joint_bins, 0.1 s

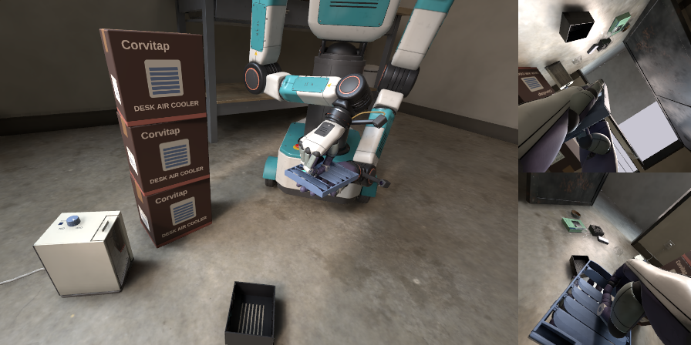R joints 15 10 -57 112 -43 -98 92, 364 -18 274, 1 1 -100, 77 -64 0, 0, tips 17 42 100, 20 52 100, 7 33 73, -8 29 66, -17 31 58. L joints 0 -1 -13 68 152 -73 21, 365 20 330, 47 -23 85, -62 60 50, 27, tips 54 -105 74, 27 -141 91, 4 -151 95, -17 -145 88, -40 -121 80. Torso joints 8. Camera 919 -44 575, -85 -19 -49, -24 97 5

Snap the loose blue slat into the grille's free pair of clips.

128 128 128 128 128 128 128 0 128 128 128 128 128 128 128 128 128 128 128 128 128 128 128 128 128 128 128 128 128 128 66 128 128 128 128 128 128 128 128 128 128 130 130 128 128 128 128
